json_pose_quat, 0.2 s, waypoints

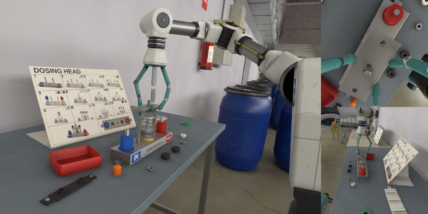R 512 -56 159, 0 0 -100, -100 -4 0, 60, tips 0 -44 199, 26 19 199, -26 19 199. Base. Camera 113 584 308, 48 -85 -19, -86 -51 9
{"arm": {"position": [0.512, -0.056, 0.159], "rotation": [0.001, 0.720, -0.694, -0.001], "gripper": 0.060, "thumb": [0.000, -0.044, 0.199], "index": [0.026, 0.019, 0.199], "middle": [-0.026, 0.019, 0.199]}, "base": [0.000, 0.000, 0.000]}

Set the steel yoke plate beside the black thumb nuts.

{"arm": {"position": [0.505, -0.056, 0.222], "rotation": [0.000, 0.720, -0.694, -0.001], "gripper": 0.044, "thumb": [0.000, -0.023, 0.196], "index": [0.021, 0.003, 0.196], "middle": [-0.021, 0.003, 0.196]}}
